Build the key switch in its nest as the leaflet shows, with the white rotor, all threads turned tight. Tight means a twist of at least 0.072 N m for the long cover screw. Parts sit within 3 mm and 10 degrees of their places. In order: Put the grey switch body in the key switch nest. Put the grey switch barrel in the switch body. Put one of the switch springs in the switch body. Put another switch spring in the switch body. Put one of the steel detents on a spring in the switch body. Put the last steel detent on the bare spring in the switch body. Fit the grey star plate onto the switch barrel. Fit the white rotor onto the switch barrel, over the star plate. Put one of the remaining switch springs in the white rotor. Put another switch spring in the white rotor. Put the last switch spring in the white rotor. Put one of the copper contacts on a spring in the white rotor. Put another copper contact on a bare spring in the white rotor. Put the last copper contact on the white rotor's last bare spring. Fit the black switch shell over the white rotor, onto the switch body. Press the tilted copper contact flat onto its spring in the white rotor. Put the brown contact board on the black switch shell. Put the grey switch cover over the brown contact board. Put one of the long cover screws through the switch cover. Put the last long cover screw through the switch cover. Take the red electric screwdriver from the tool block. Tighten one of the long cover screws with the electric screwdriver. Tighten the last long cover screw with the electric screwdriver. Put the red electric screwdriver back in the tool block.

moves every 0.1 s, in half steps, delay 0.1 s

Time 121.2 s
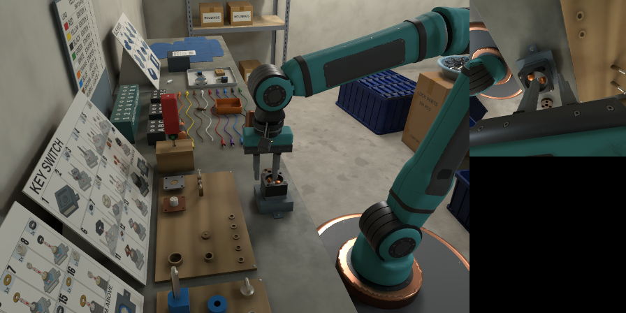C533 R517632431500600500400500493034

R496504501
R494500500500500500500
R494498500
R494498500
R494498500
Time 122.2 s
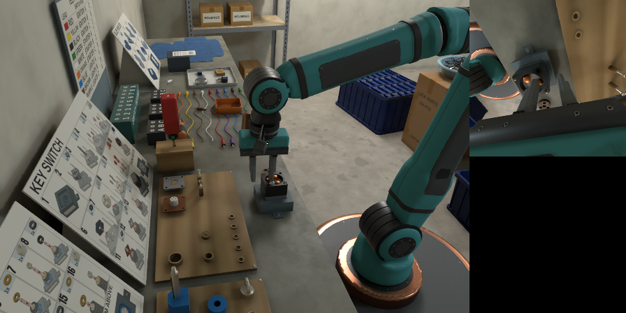C533 R514632431500600501400500494034

R500498500
hold
R498500499
R498500499
hold
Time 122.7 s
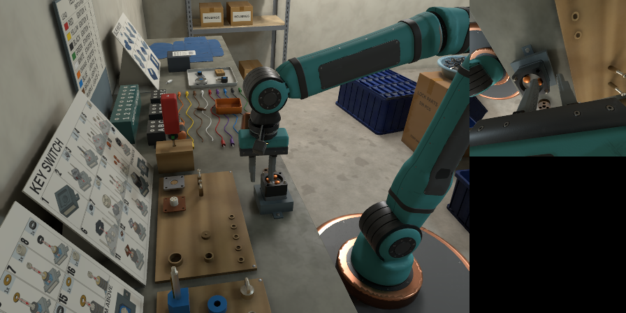C533 R514632431500600501400500494034

hold
hold
hold
R502496501
R504492501
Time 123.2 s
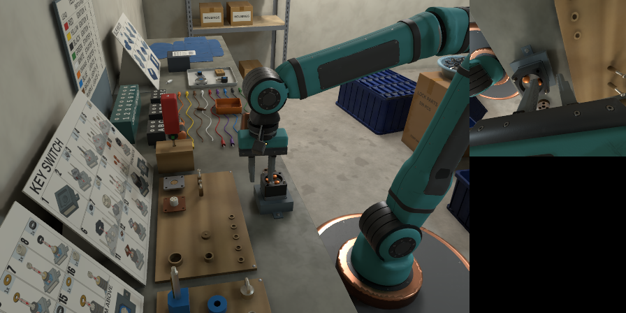C533 R514632431500600501400500494034

R510488501
R516486503
R516490501
hold
hold
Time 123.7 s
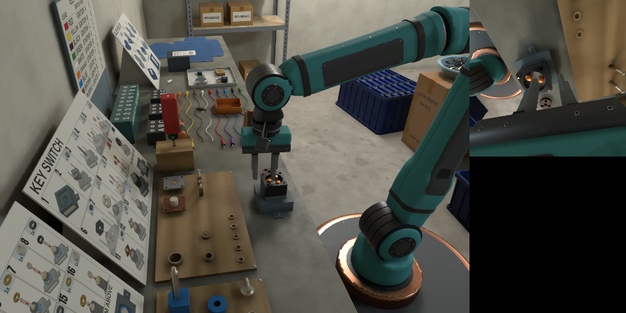C533 R516630431500600501400500494034

R502498501
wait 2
R482486499503490503496
R459474498507480504500
R432472496511470505500
R414478495515462507500
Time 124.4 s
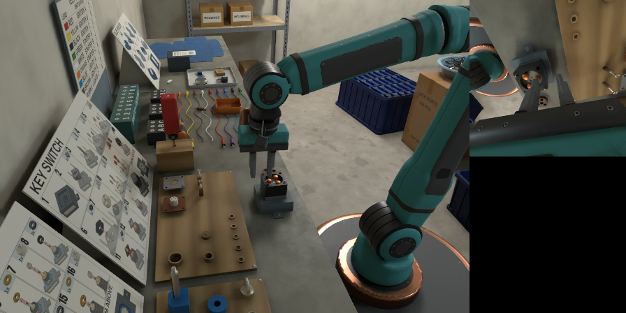C533 R512628430498600503401499487030

R406488494516458509500
R400494493517456512500
R400496493517456512500
R400496491515456511500
R400496491516456509500
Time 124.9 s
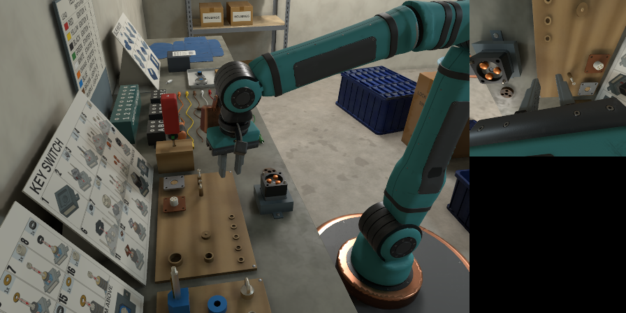C533 R490626429489599513410496456030

R398498490515456511500
R400502493517456512500
R400506493517456512500
R402520491517456512500
R407532491516458509500
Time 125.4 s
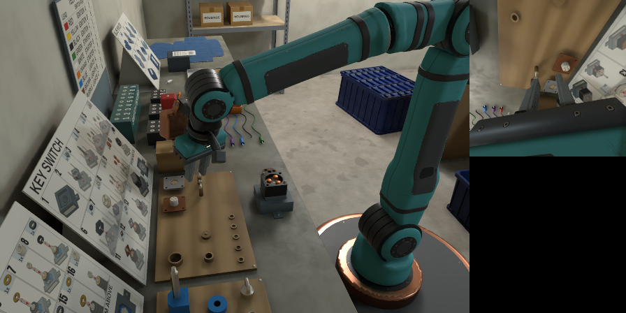C533 R470627427478595520429498430030

R427548493512468508500
R451554496508478507500
R476542497
hold
R500506500
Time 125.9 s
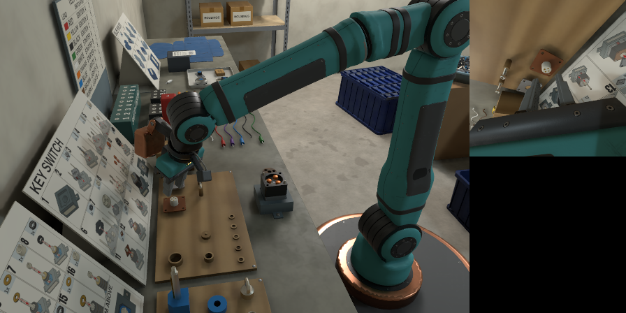C533 R459637426471593522441500419030

hold
hold
hold
R502520501
R502540501
R502550501
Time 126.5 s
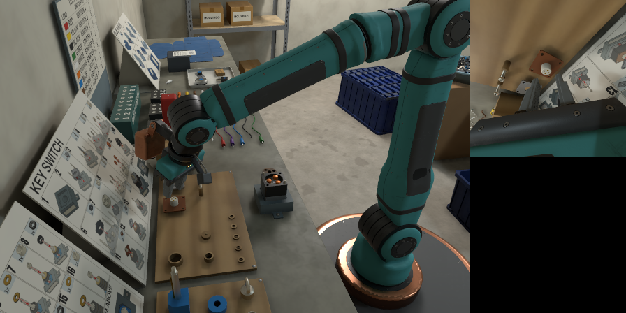C533 R459638426471593521441500419030

R504544501
R504526501
hold
hold
hold
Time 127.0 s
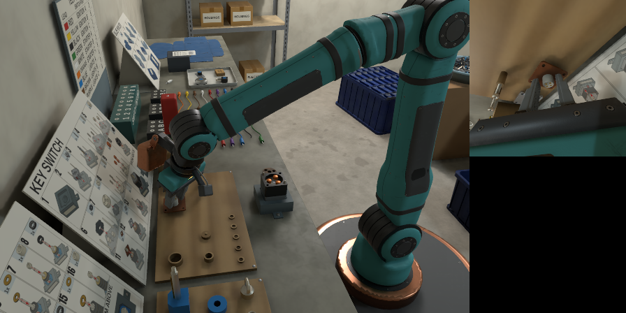C533 R459645426471593521441500419030

R502498501500500500470
hold
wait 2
R500494500
R502474501
R504448499
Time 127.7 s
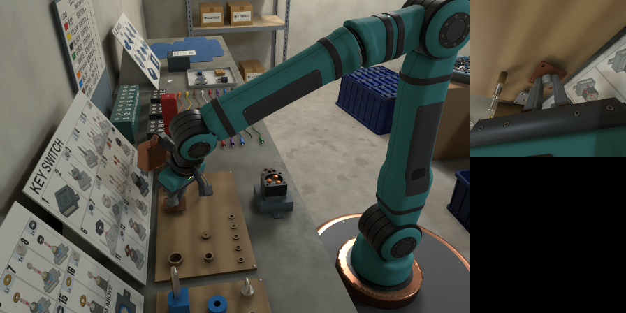C533 R459645426471593521441500419018

R516414501
R531394501
R559394505
R586408507
R612438511
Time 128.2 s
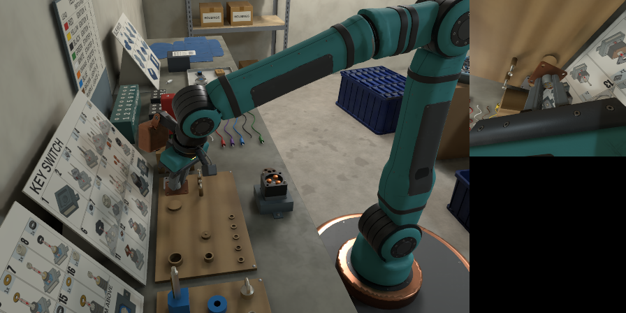C533 R463630426471593521441500419018

R626462511
R633482511
R636492512
R636498512
R638498514
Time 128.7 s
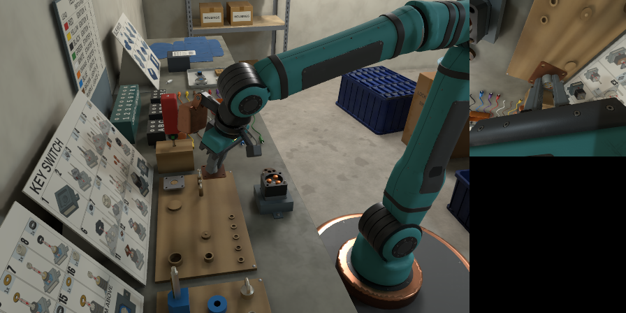C533 R487622428470593521441500419018

R636498512
R634498513
R618498511
R595500510
R559500505
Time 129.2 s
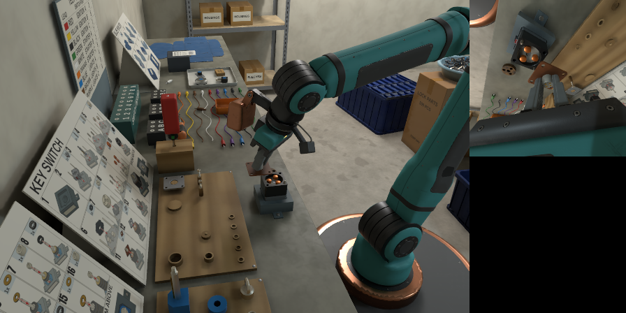C533 R517622431470593522441500419018

hold
hold
hold
hold
hold
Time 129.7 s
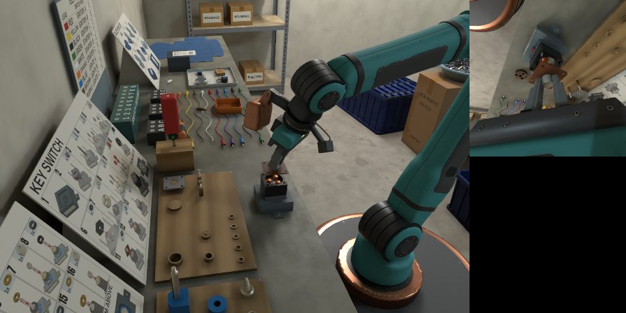C533 R522622432471593521441500419018

R502512501
R502524501
R502534501
R502534501498498499500
R500530500
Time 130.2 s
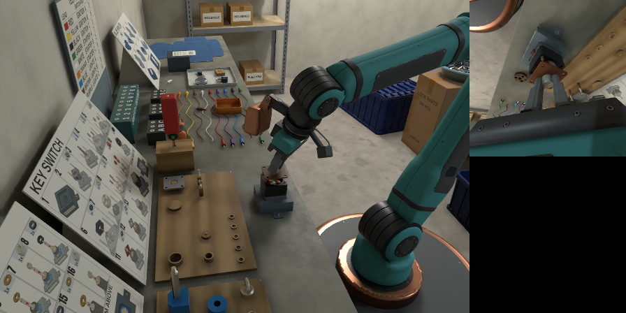C533 R522627432471593521441500419018

R500524500
R502516501
R502508501
hold
hold
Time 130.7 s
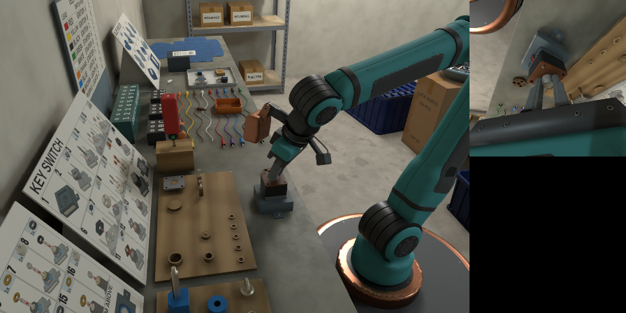C533 R522630432471593520442500419018

hold
hold
hold
R500500500
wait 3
R500500500500500500540
R500500500500500500540
R500500500500500500533
R502498501
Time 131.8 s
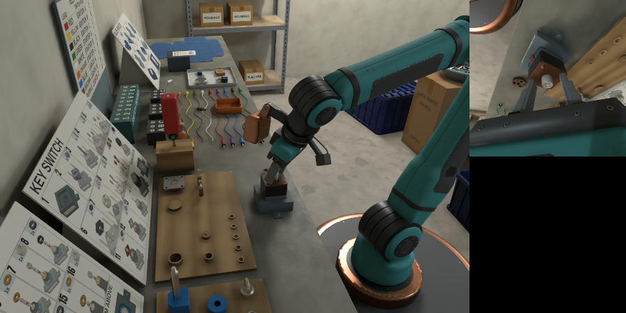C533 R522630432471593521442500419058

hold
hold
R499490502
R495470503
R477454506500494500500
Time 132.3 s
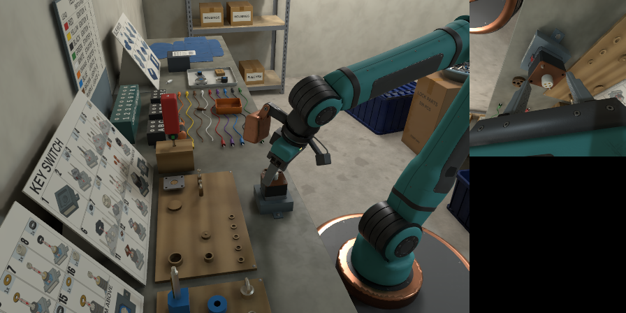C533 R521629432471593521442500419066

R442454514499480498500
R408468522500468494500
R381484529498462491500
R371492532498458491500
R369496533498458493500
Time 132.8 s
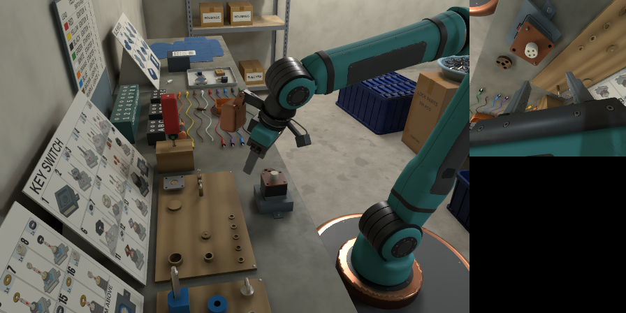C533 R504623436472595514459501409066

R369498533498458493500
R371498532498458493500
R371500532498458493500
R373502533498458493500
R378508532498460493500
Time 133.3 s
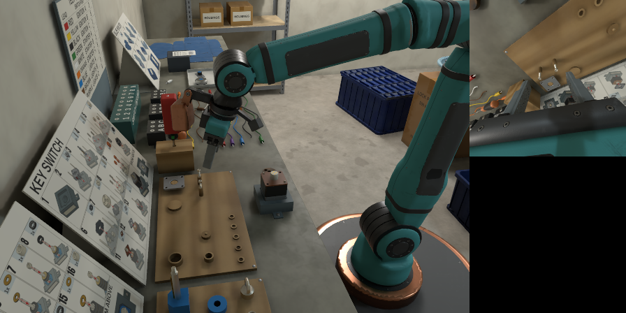C533 R477623442475597504488501401066

R384522530498462493500
R398538526500466494500
R418560521499472496500
R442574514499480498500
R466576509498488499500
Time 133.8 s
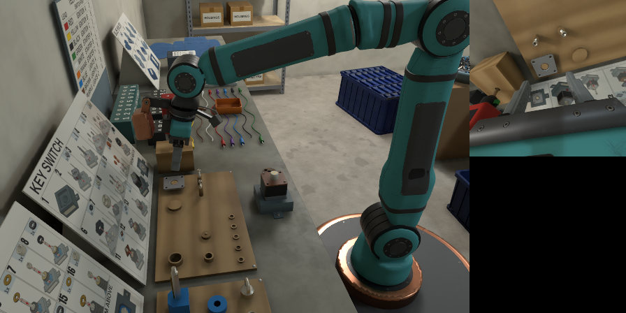C533 R457632447479598498511500401066

R484564506500494500500
R496538501
hold
hold
hold
